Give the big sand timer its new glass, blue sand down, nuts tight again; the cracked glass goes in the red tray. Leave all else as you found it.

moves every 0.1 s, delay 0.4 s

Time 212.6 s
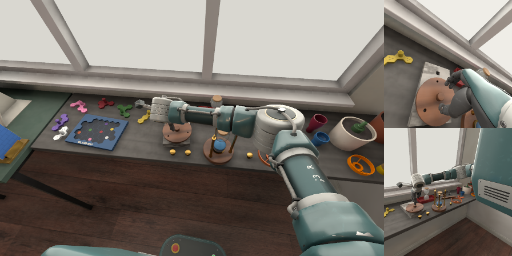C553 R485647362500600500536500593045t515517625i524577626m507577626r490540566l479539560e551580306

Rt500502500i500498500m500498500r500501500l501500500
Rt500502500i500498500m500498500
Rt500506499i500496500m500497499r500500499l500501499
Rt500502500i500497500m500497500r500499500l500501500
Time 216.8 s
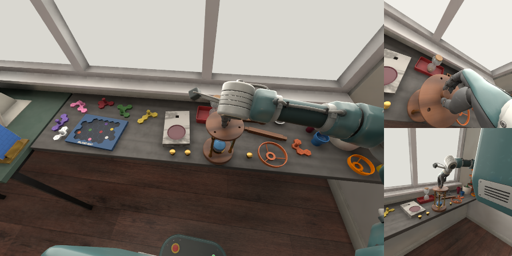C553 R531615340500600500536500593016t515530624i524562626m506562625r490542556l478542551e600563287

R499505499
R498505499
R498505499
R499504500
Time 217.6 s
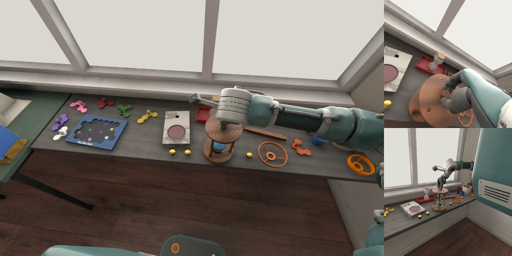C553 R531620340499600500535500594016t515530624i524562626m506562625r490542556l478542551e600566286

R499502499
R499499499
hold
hold
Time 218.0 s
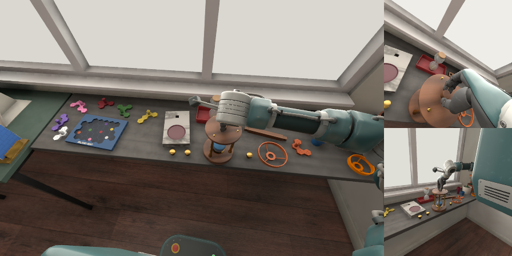C553 R531622340499600500535500594016t515530624i524561626m506562625r490542556l478542551e600567286

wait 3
Rt500509497i499494498m500497499r500501500
Rt500502500i500498500m500499500
Rt500499500i500501500m500501500r500499500
Rt500499500i500502500m500501500r500499500
Rt500499500i500502500m500502500
Rt500498500i500503500m500503500
Rt500494500i500507500m500506500r500500502l500499501
Ri500507500m500507500r500500504l500498504
Rr500499503l501497504
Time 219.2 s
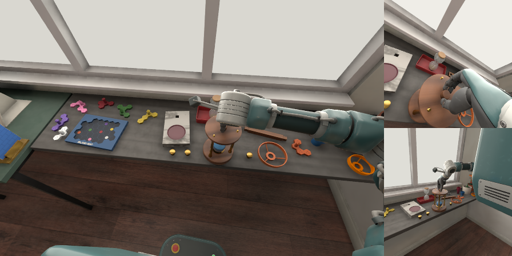C553 R531622340499600500535500594021t515528625i524564626m506563625r490542556l478542551e600566286

Rr500499506l501499505
hold
Rr500500504l500500503
R498498499r500500502
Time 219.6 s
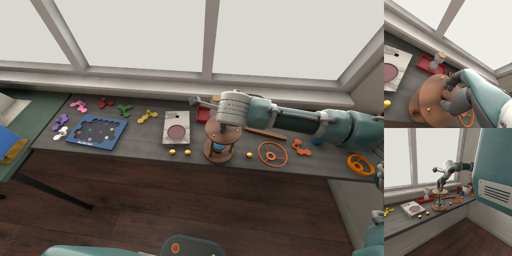C553 R531622340499600500535500594033t515523625i524571626m506571625r490541560l478540554e600566286

R498490498r500500502l500500502
R500482498
R504478498500499500500
R509481497500497500500
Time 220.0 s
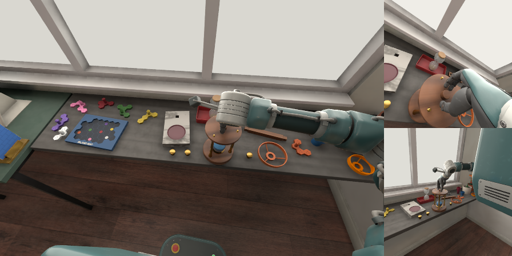C553 R531621340499600500535500594034t515522624i524571626m506571625r490540565l478539558e600566286

R521494494500494500500
R530507491500491500500
R536517490501487500500e531502458
R536522491501485500500e531500454
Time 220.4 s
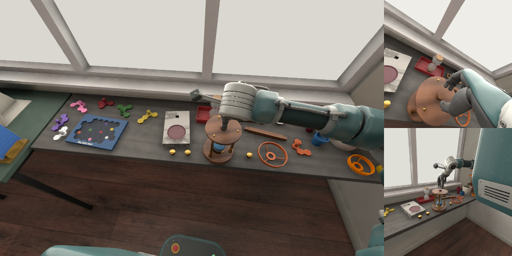C553 R533614339499600500534500594034t515522624i524571626m506571625r490540566l478539559e602563284

R532524492500484500500
R527526493500484500500
R524529494501484500500
R521531494501484500500
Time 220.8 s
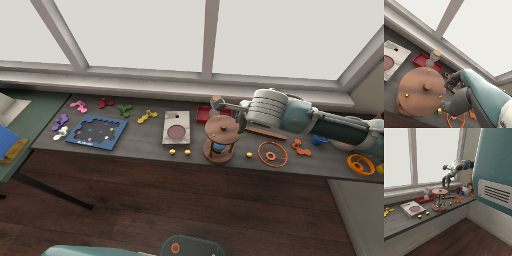C553 R548620336499600500516500599034t515522624i524571626m506571625r490540566l478539559e615563267

R518535495500484500500
R514539497500485500500
R510542498501486500500
R506540498501489499500e499508500
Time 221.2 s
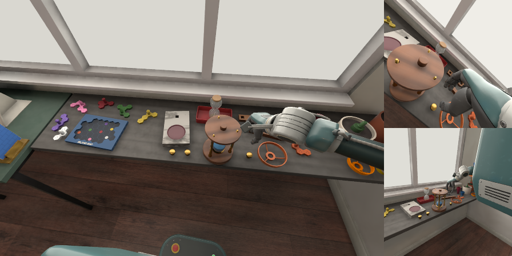C553 R559632333499600500491500600034t515522624i524571626m506571625r490540566l478539559e621565253

R503531498500493499500
R500521499500496500500
R499510499
hold
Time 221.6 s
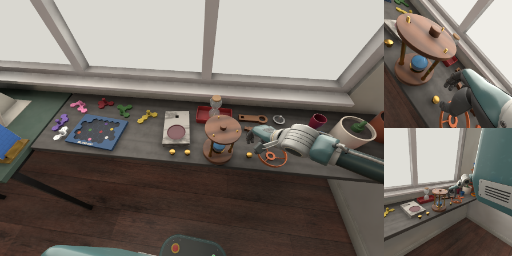C553 R564650332499600500471500596034t515522624i524571626m506571625r490540566l478539559e621569251

hold
hold
hold
hold
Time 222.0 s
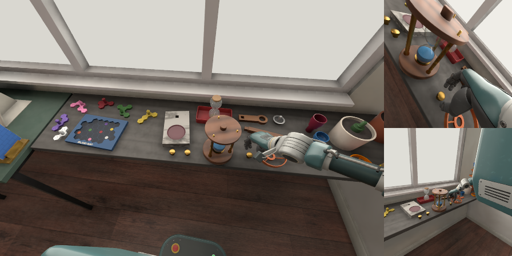C553 R564656331499600500467500594034t515522624i524571626m506571625r490540566l478539559e620571252

R498499500
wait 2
R499501500
R499508500
R499516500
R499517500
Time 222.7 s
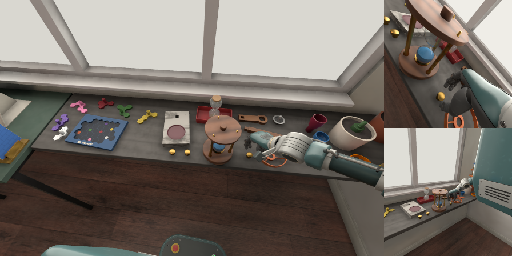C553 R564656331499600500467500595034t515522624i524571626m506571625r490540566l478539559e620571252

R499514499
R498508499
hold
hold
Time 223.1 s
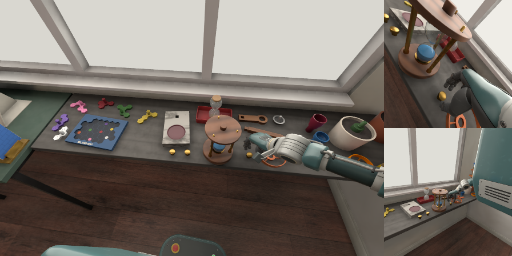C553 R564661332499600499467500595034t515522624i524571626m506571625r490540566l478539559e619574253

hold
Rt500506500i500493500m500495500
hold
Rt500505500i500493500m500495500
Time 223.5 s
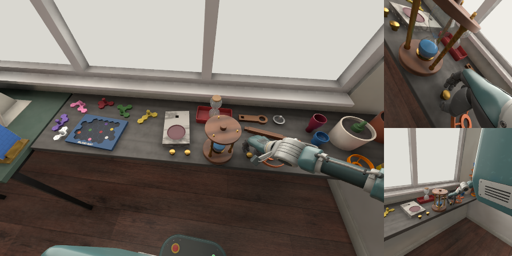C553 R564664332499600500467500595034t515522624i524571626m506571625r490540566l478539559e619575254

Ri500493500m500495500
Rt500499500i500493500m500495500
Ri499498499m500495500
Ri499500499m500495500
Rm500495500
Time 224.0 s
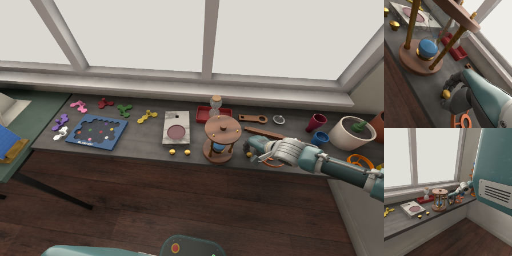C553 R564664332499600500467500595022t515527625i524563626m506565625r490540566l478539559e619575254

Rt500505499i500497499m500499499
Rt500510498i500495499m500498498r500500499l501500499
Rr500500497l501500497
Rt501510498i499495499m500497499
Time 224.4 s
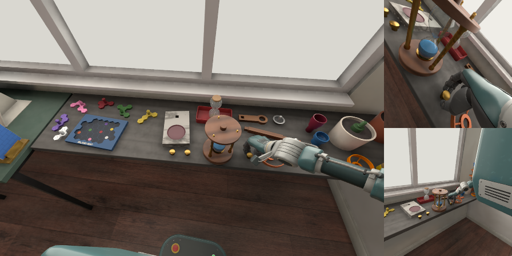C553 R564663332499600500467500595021t515525625i524562626m506560626r490540566l478539559e619575254

R499495499m500496499r500500497l501500497
R499487499m500496498r500500497
R499475499i499494498l500500498
R498463499t501510498r500500497l500500498
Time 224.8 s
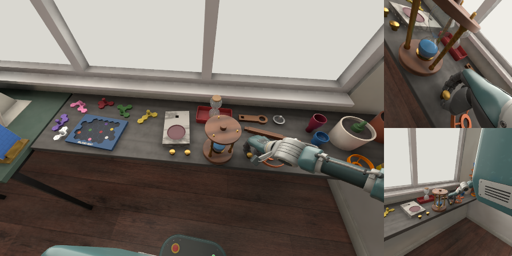C553 R564664332499600500467500595019t514527624i524561626m506561625r490540563l479539557e619575254

R497454499l500500498e507476493
R496449499t501511497r500501497l500501498
R495452499500493500500t502513497i499494498m500495498l500501498
R494460500500481500500i499493498r500501498
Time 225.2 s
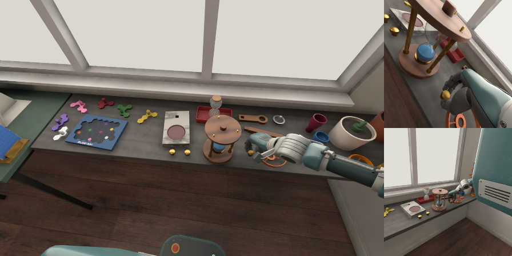C553 R564654332499600500468500595019t515526625i524560626m506560625r490540560l479540554e620571251

R495469500500472499500r500501498l500501499
R495477501500468499500l500501499
R495482500500466500500r499501499
R494484500500463500500
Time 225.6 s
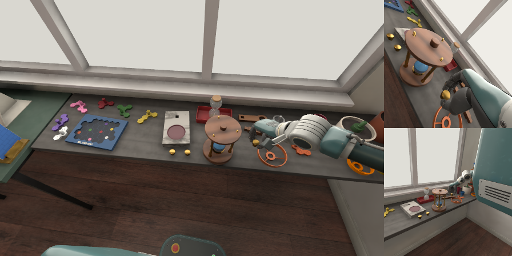C553 R562634332499600500456500590019t515527624i524560626m506560625r490541557l478541552e623561249

R493484500500460500500
R492485500500459500500
R491486500500459500500e487499530
R491487500500459500500
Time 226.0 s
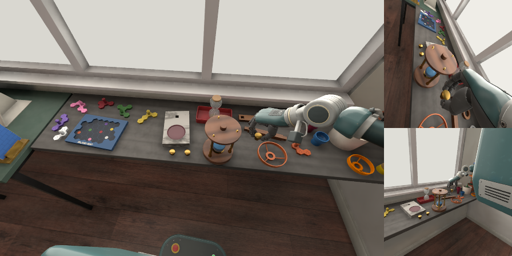C553 R561626332500600499418501557019t515527624i524560626m507560625r490542556l478542551e621559252

R490487500501459499500
R488490500501460499500
R487492501500460499500e475498536
R485494501500459499500e471495538
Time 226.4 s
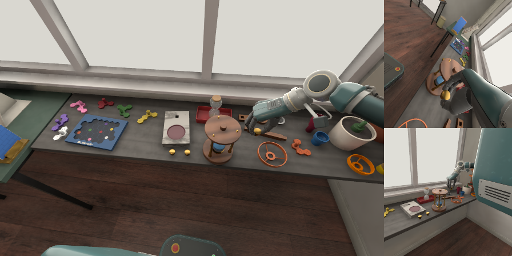C553 R559620333500600499400500506019t515527624i524560626m507560625r490542556l478542551e618559261

R483495502500459499500
R482495502500460499500
R481495503501462499500
R480495502501467499500e471495524
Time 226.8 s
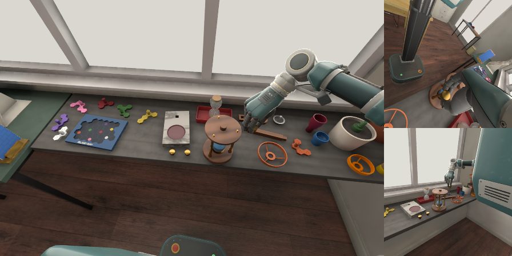C553 R553616334500600500419500441019t515527624i524560626m507560625r490542556l478542551e606558280

R481495502500475499500e474494520
R489497501500487499500
hold
hold
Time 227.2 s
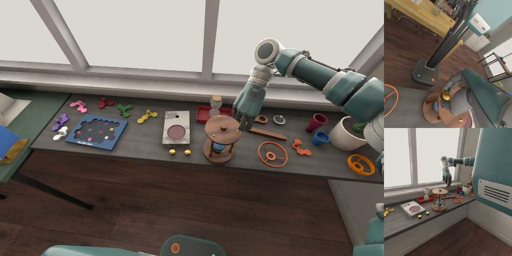C553 R546614335500600500463500407019t515527624i524560626m507560625r490542556l478542551e593557292

hold
hold
hold
R498500499
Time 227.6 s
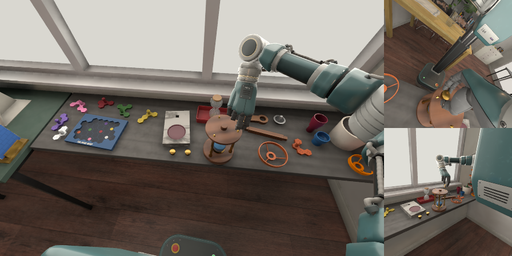C553 R544613336500600500474500403019t515527624i524560626m507560625r490542556l478542551e590556295

R498500498
hold
hold
Rt502513497i498492497m499496499r500501500
R499501499
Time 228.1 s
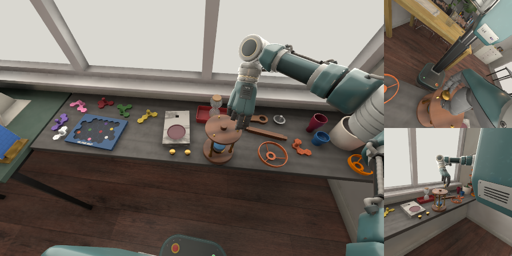C553 R543613336501600500474500403019t515527624i524560626m507560625r490542556l478542551e590556295

R500503499
R501504498
R501505498
R500505499
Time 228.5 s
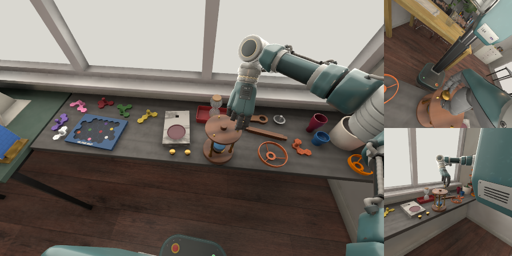C553 R543613336501600500474500403019t515527624i524560626m506560625r490542556l478542551e590556295

R499505499
R498505499
R498505499
R499505499
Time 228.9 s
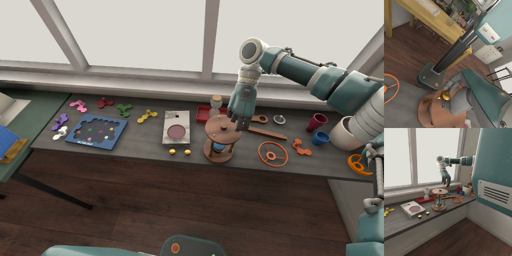C553 R544615335500600500474500403018t515527624i524560625m506560625r490543556l478542551e590557295

R499505499
R499504499
R499503499
R499499499
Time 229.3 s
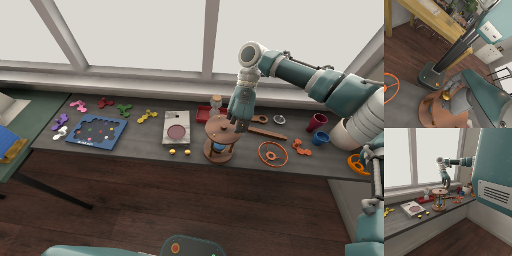C553 R544618335501600500474500403018t515527624i524560625m506560625r490543556l478542551e590558295

hold
hold
hold
hold
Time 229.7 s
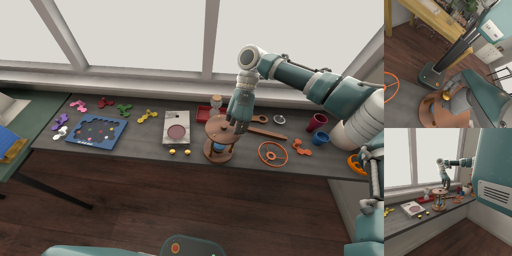C553 R544619335500600500474500403019t515527625i524560625m506560625r490543556l478542551e590559295

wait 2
R500500499500503500500
R500500499500508500500
R500501500500516500500
R500501500500525500500
R500502500500535500500
R500501500500542500500
R501501500500546501500
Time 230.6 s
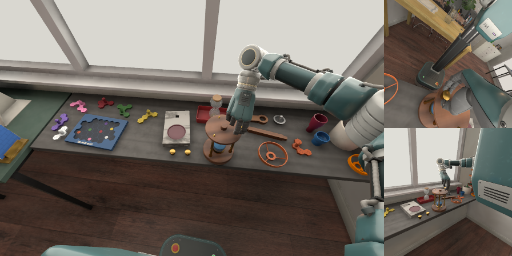C553 R544619335500600500466500406018t514527624i524560625m506561625r490543556l478542551e592560293

R501501500500547501500
R501501500500547500500t504511497i498491497m500494497
R501501499500547500500
R501501499500547501500
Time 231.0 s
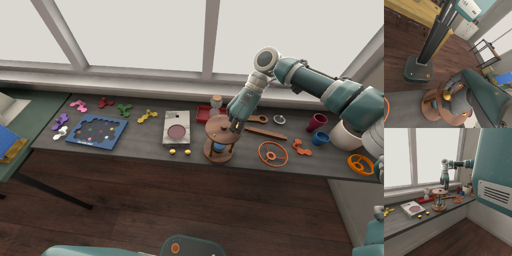C553 R544619335501600499423500437018t514528624i524561625m506561626r490543556l478542551e602563284

R501501499500547501500
R501502499500547500500
R500502498500546500500
R500502498500546500500
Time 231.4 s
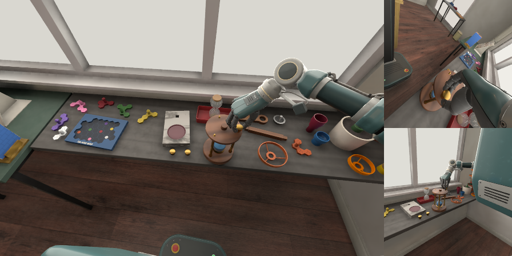C553 R544619336501600499400501501018t514528624i524561625m506561625r490543556l478542551e613563270

R500502498500547500500
R500502498500547500500
R500502498500547500500
R499501498500547500500m500495499
